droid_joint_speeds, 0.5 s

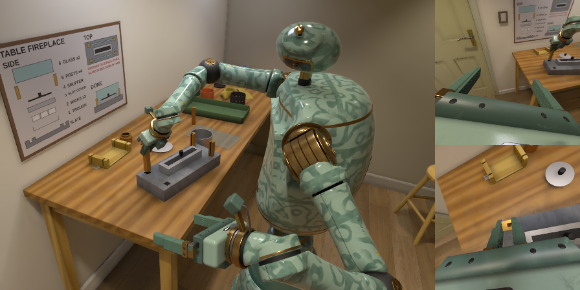R joints 104 8 -108 86 -145 102 81, 568 -57 153, 47 -28 -84, -52 -86 0, 18. L joints -34 38 73 130 -88 74 -74, 327 451 301, 87 -42 -26, -49 -82 -29, 110. Torso joints 340. Base. Camera 231 901 761, 7 -86 -50, -99 -11 6

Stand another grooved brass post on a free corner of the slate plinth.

[-0.05, 0.02, 0.01, 0.01, -0.01, -0.04, 0.02, 0.91, 0.00, 0.00, 0.00, 0.00, 0.00, 0.00, 0.00, 0.00, 0.000, 0.000, 0.000, 0.000]
